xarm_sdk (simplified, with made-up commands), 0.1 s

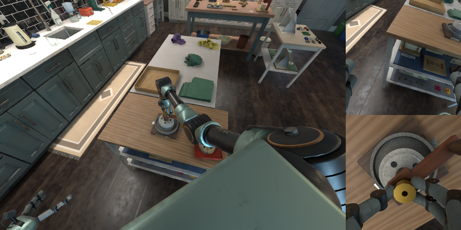R 616 -272 161, 0 0 -100, -99 -17 0, 20, tips 0 -19 145, 12 18 146, -12 18 146. L 431 367 180, 65 -57 -50, -56 -81 18, 126, tips 0 75 145, 12 -74 147, -12 -74 147. Base. Head -30 52. Camera 117 -37 841, 53 -31 -79, -50 -87 0
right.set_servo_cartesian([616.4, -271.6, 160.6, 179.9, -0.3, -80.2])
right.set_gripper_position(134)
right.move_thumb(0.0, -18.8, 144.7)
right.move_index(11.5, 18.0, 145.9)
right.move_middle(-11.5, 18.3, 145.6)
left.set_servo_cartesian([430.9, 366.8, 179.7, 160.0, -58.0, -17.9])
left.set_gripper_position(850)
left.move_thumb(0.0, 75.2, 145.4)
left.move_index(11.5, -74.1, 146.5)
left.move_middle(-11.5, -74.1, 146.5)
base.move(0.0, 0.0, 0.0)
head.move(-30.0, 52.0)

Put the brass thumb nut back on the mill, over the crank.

right.set_servo_cartesian([616.7, -270.2, 158.8, 179.9, -0.2, -80.2])
right.set_gripper_position(145)
right.move_thumb(0.0, -20.5, 144.8)
right.move_index(11.5, 19.9, 146.1)
right.move_middle(-11.5, 20.2, 145.8)
left.set_servo_cartesian([431.1, 367.0, 179.5, 160.1, -58.1, -17.9])
base.move(-0.1, 0.0, 0.0)
